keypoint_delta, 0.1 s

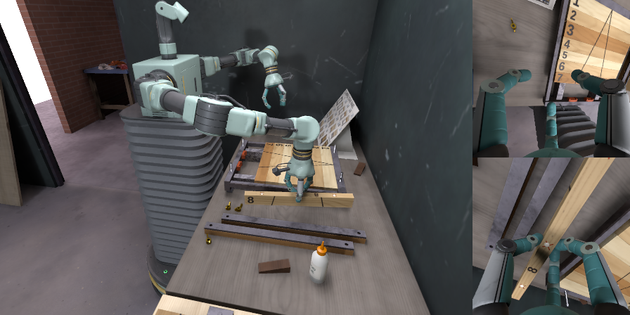R 195 544 728, 1 100 1, 16 -1 99, 15, tips 0 -23 147, 8 9 142, -5 10 143. L 198 401 1292, 18 94 -29, 46 -34 -82, 73, tips 0 45 147, 39 -22 146, -39 -22 146. Base. Camera 663, -1 48 88, 100 3 0

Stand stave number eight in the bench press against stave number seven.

R482467504507501523492500495t500519492i492490494m511487491 L495503476508468466469493435t500500500i500500500m500500500 B500500500
